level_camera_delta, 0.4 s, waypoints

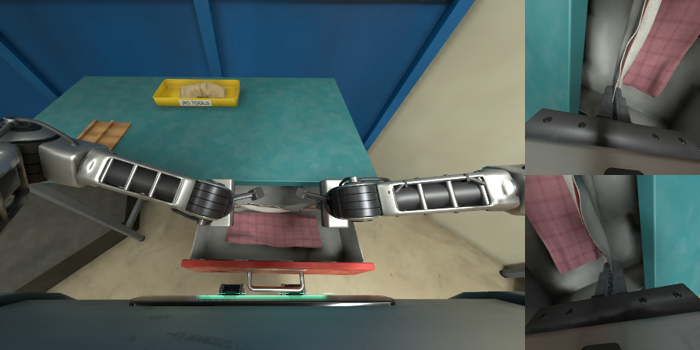R 169 469 224, 1 91 41, 1 -41 91, 3. L -94 469 226, 0 91 41, -1 41 -91, 3. Base. Head 0 55. Camera 1298, 0 82 57, 100 0 0

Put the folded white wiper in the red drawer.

R500533475500500500497 L500533475500500500497 B500500500
